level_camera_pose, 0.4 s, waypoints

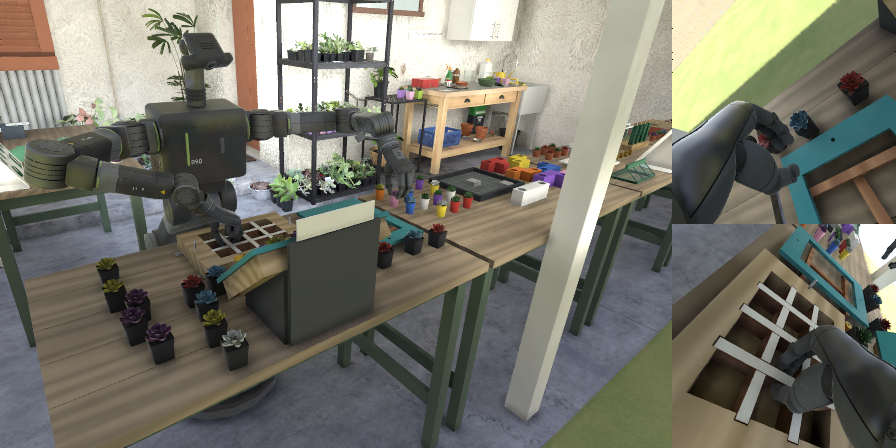R -304 588 1138, 0 100 2, 82 -2 57, 9, tips 15 34 124, 23 57 126, 6 58 125, -10 43 56, -22 42 51. L 201 463 1273, 0 100 0, -61 0 79, 25, tips 15 -27 124, 24 -66 125, 7 -67 125, -10 -40 66, -22 -39 60. Base. Camera 627, 1 41 91, 100 -3 0
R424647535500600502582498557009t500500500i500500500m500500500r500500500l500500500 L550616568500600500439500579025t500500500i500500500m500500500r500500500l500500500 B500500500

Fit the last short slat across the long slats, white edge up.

R424647535501600502582498557000t501500500i500499500m500499500l501499501 L549618563500600500447500585043t500511500i500488500m500488500
